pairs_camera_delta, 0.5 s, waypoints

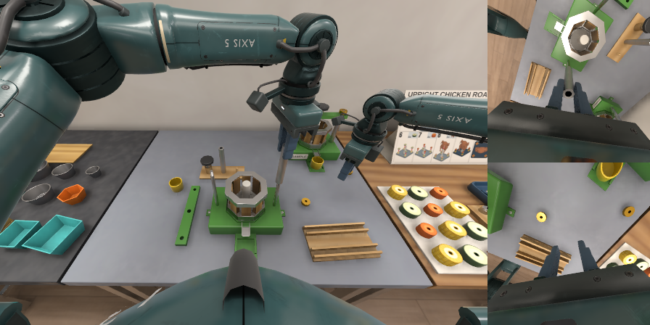R 306 29 523, 0 73 68, 71 -48 51, 36. L 95 -29 401, 0 73 68, -25 -66 71, 19. Base. Head 0 43. Camera 527, 0 -73 -68

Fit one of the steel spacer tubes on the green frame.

R: position x=+0 y=+0 z=+0 | L: position x=+0 y=+57 z=+53 rotation rx=+0.0 ry=+0.0 rz=+0.0 grip=-19 | base forward=+0 left=+0 turn_left=+0.0
